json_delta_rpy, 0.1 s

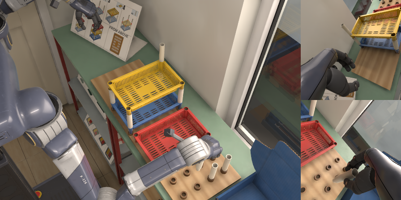R 496 -435 216, 0 -1 -100, 96 26 0, 16, tips 15 30 124, 24 60 126, 6 61 125, -10 40 65, -21 39 59. L 457 279 327, 0 0 -100, -73 68 0, 32, tips 15 -23 124, 24 -70 125, 6 -70 125, -10 -40 66, -22 -39 59. Base. Camera 37 -785 1215, 36 52 -78, 82 -57 0

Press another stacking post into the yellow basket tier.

{"right": {"position": {"x": 9.7, "y": 18.7, "z": 10.1}, "rotation": {"roll": 0.0, "pitch": 0.0, "yaw": 0.5}, "grip": 0.00, "index": {"index_x": 0.0, "index_y": -2.4, "index_z": -1.1}, "middle": {"middle_x": -0.5, "middle_y": -1.2, "middle_z": -0.5}, "ring": {"ring_x": 0.0, "ring_y": 0.0, "ring_z": -1.3}, "little": {"little_x": 0.5, "little_y": 0.5, "little_z": -1.3}}}
